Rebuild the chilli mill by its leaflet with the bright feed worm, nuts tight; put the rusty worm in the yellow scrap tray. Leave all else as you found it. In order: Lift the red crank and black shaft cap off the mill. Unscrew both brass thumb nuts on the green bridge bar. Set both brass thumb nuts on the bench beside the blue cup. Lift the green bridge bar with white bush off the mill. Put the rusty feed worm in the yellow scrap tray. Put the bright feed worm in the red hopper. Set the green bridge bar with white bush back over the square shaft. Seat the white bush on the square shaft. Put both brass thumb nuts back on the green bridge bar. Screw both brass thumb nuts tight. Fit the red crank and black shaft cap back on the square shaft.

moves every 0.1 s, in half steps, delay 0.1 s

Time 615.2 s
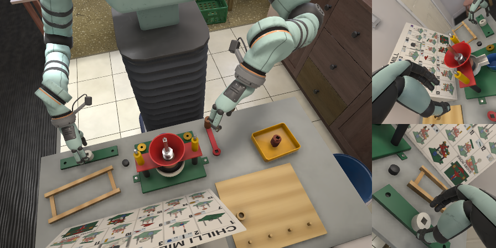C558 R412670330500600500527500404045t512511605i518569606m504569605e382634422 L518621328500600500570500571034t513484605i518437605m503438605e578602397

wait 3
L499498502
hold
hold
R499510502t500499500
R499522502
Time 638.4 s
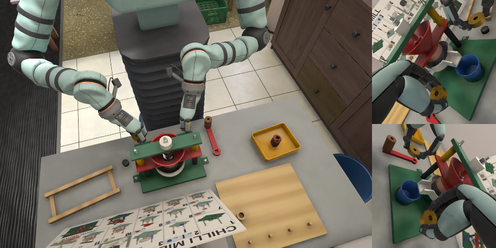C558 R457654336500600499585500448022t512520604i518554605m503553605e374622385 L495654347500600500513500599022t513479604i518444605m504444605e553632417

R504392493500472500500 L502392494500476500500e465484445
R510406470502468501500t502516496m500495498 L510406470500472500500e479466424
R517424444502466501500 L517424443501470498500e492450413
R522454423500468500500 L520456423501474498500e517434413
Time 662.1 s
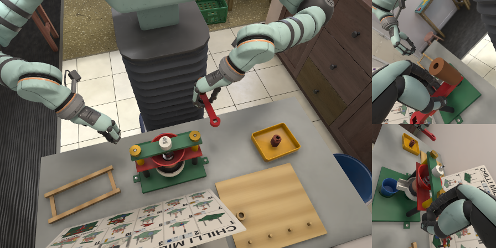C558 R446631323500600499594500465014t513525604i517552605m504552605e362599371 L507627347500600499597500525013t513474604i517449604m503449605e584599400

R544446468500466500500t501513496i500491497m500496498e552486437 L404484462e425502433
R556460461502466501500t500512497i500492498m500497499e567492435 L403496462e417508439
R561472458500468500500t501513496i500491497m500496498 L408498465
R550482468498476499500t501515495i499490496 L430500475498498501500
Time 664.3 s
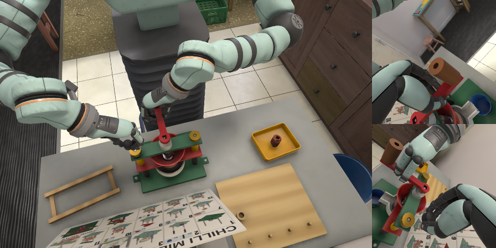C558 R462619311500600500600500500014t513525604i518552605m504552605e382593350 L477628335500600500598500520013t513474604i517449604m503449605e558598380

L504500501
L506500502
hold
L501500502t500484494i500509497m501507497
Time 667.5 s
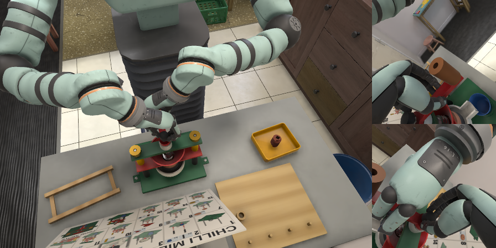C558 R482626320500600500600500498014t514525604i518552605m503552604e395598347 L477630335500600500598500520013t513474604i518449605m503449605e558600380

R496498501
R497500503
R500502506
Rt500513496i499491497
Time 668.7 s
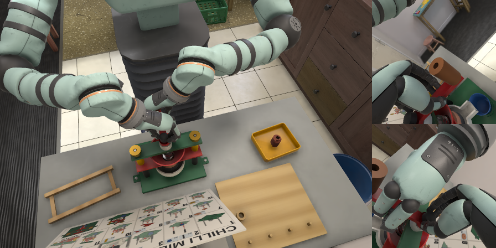C558 R482627319500600500600500498016t513524604i518553605m504553605e394599348 L477630335500600500598500520013t513474604i518449605m503449605e558600380

Rt500498500i500502500m500503500
Rt500497500i500503500m500503500
Rt500498500
R501496504i500502500m500502500
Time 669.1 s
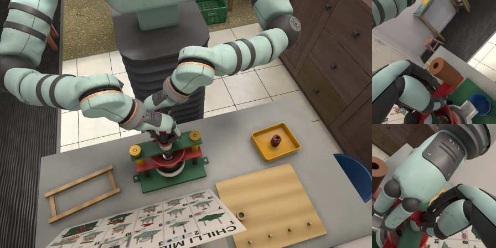C558 R481628319500600500600500498022t513521604i518556605m503556605e394599348 L477630335500600500598500520013t513474604i518449605m503449605e558600380

R501488504m500502500
R499478502i500501500
R500474500e503496497
R499478502e505498497 Lt501484495m500508496
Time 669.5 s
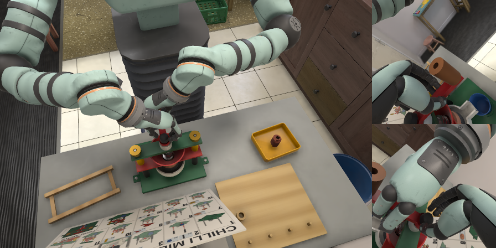C558 R481625319500600500600500498025t513521604i518558605m503558605e394598347 L477630335500600500598500520013t513474604i518449605m503449605e558600380

R501486502e501496498
R501492502
hold
hold
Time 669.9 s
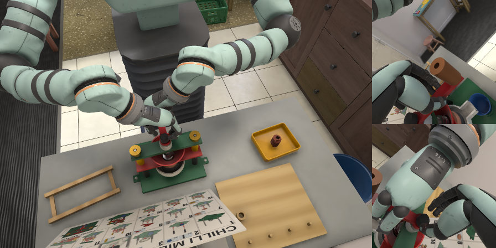C558 R481623319500600500600500498025t513521604i518558605m503558605e394597347 L477630335500600500598500520013t513475604i518449605m503450605e558599380

Rt500502500i500497500m500498500
Rt500504500i500495500m500496500
Rt500504500i500495500m500496500
Rt500504500i500495500m500496500
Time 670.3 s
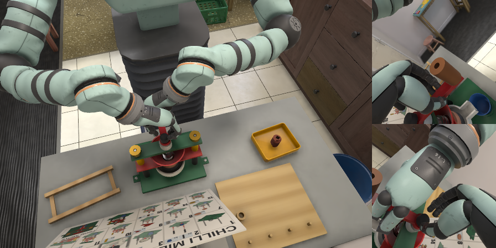C558 R481623319500600500600500498020t513523604i518555605m503556605e394597347 L477630335500600500598500520013t513475604i518449605m503450604e558600380

Rt499503500i500495500m500496500
Rt499503500i500495500m500496500
Rt500503500i500494500m500496500
R499498502t500504500i500494500m500496500
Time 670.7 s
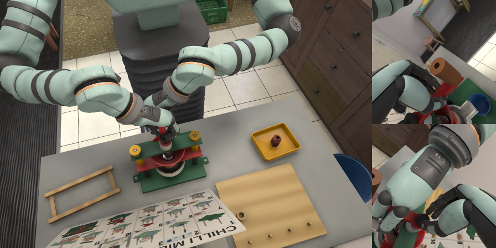C558 R481623319500600500600500498011t513527604i518549606m503551605e394597347 L477630335500600500598500520013t513475604i518449605m503450604e558599380

R499504502499500498500t500504500i500494500m500496500
R501512502t500504500m500495500
R501514502t500504500i500497499m500495500
R499518502t500504500m500495500
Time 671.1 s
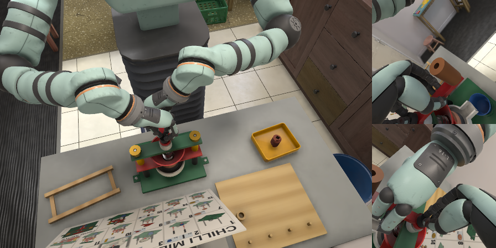C558 R482624319501600499600499498001t513531604i518543606m503546605e394598347 L477630335500600500598500520013t513475604i518449605m503450605e558599380

R498522501t500504500
R496528501t500503499i500497499m501500500
R496530501t501507497i499495498m500499499
R496526499
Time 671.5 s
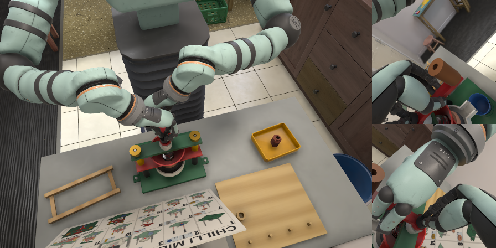C558 R482624320502600499600498498000t513531605i518542605m504545605e394599348 L477630336500600499598500520013t512475604i518449605m503450605e557599381

R496512499
R496492499
R496476499
R497464503
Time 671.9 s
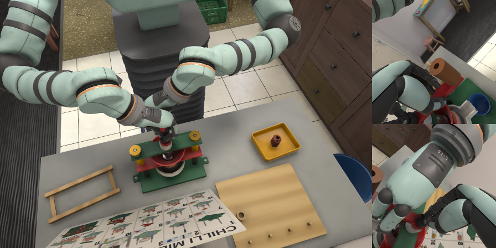C558 R482623319501600500600499498000t513534603i517542605m503544604e394598347 L477631335500600500598500520013t513475604i518449605m503450605e557600380

R498472506t501506499i500495499
Rt501507498i500494498m500499500
Rt501508498
Rt501509497i499492497m501498499
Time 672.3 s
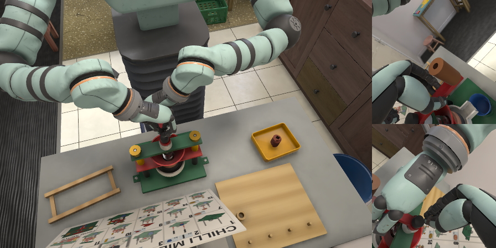C558 R481619319501600499600499498000t512535604i518541605m503543604e394595346 L477630335500600500598500520013t513475604i518449605m503450604e558599380

R498496499 Lt501488497i500507498m501505498
R484492498500502500500t501501499i499500500m500504501 Lt500496499i500502499m500502499
R469490494500504500500t501488501i501514501m500512501 Lt500501500i500499500m500499500
R445486488500506500500t501478501i501523501m500521502 Lt500501500
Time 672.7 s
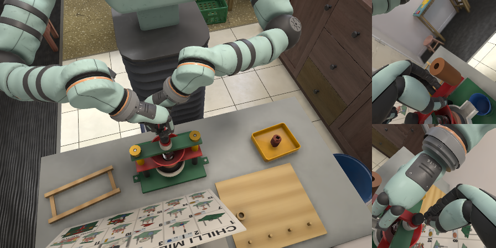C558 R479619318501600500600499497000t512535604i517542606m504545604e393595346 L477630335500600500598500520014t513476604i518449605m503449605e558599380

R424482482502510501500i500521500m500518501 Lt500502500i500498500m500498500
R413480477501512502500i500514499m500512500e442486522 Lt500502500i500498500m500498500
R411480476499510502500 L499494502t500505500i500494500m500493500
R415480477500510500500 L501480502t500510500i500489500m500488500
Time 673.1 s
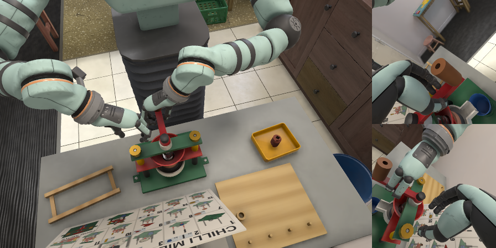C558 R462615314500600500600500490037t513515605i518564606m504564605e381592350 L477630335500600500598500520019t513478604i518446605m503447605e558600380

R421480479499510502500 L501464502t500508500m500489500
R440484484499508502500 L501448502i500493500
R463490492 L505440505m501497500
R484494498502502501500 L525446509500492500500
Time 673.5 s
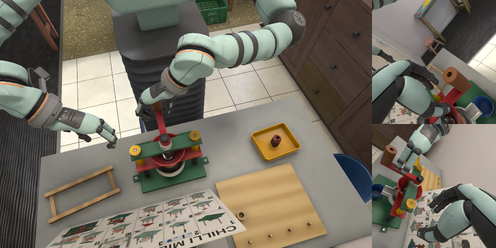C558 R447612309500600500599500484040t512513605i518566605m504566605e370587356 L477622335500600500598500520038t513486604i518436605m503435605e558595378

L544460512500484500500
L568474518500476500500e556496529
L583484522500470500500
L589488522502466501500
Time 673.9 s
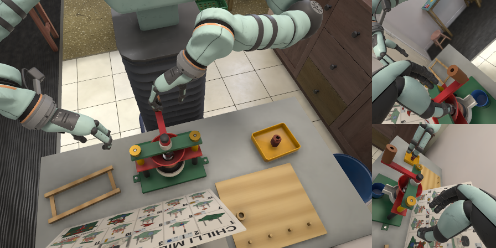C558 R446612309500600501599500483040t512513605i518566605m504566605e369586356 L488615338500600499594500534039t513487604i518435605m504435605e567591381

L589488522502466501500
R499496502 L586490521500468500500
L578490519500470500500
L558492515502476501500
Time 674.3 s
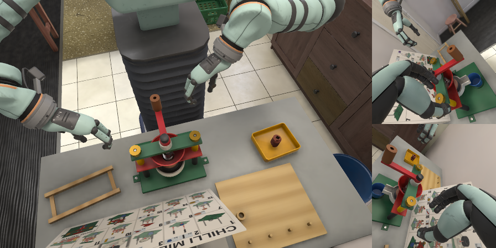C558 R446612309500600501599500483040t512513605i518566605m504566605e369586356 L507613342500600499583501556039t513487604i518435605m504434605e583589393

L537494510502486499500
R499498502 L519496505501494498500
hold
hold
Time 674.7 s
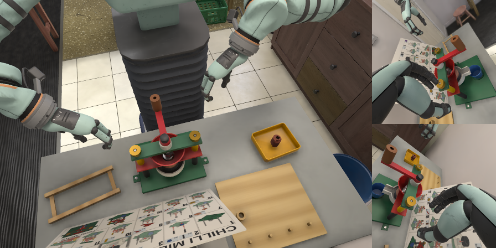C558 R446612309500600501599500483040t512513605i518566605m504566605e369586356 L514612344500600500577500564039t513487604i518435605m504434605e590587399

hold
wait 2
L499498504
hold
hold
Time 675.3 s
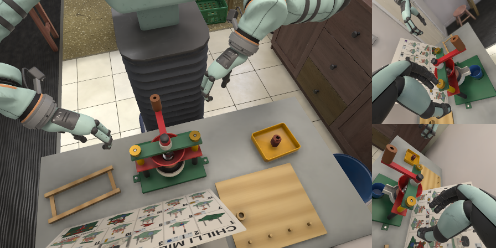C558 R446612309500600501599500483040t512513605i518566605m504566605e369586356 L514612344500600500577500564039t513487604i518435605m504434605e590586399

hold
hold
hold
hold
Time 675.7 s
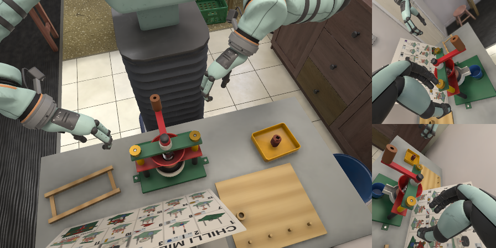C558 R446612309500600501599500483040t512513605i518566605m504566605e369586356 L514612344500600500577500564039t513487604i518435605m504434605e590587399

hold
hold
hold
hold
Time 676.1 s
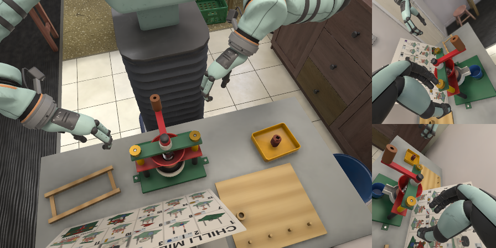C558 R446612309500600501599500483040t512513605i518566605m504566605e369586356 L514612344500600500577500564039t513487604i518435605m504434605e590587399

done
